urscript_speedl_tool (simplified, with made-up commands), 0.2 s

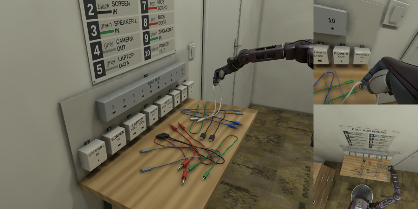R 297 418 1216, -42 88 -22, -46 0 89, 0, tips 12 37 104, 14 44 105, 5 38 53, -9 36 47, -18 35 42. Base. Camera 1422, -2 40 92, 100 5 0

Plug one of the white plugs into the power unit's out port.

speedl(in_tool([-0.136, 0.050, 0.078, 0.01, -0.17, 0.00]), a=5)
rq_move(255)
set_thumb([0.000, 0.000, 0.000])
set_index([0.000, 0.000, 0.000])
set_middle([0.000, 0.000, 0.000])
set_ring([0.000, 0.000, 0.000])
set_little([0.000, 0.000, 0.000])
set_base([0.000, 0.000, 0.00])
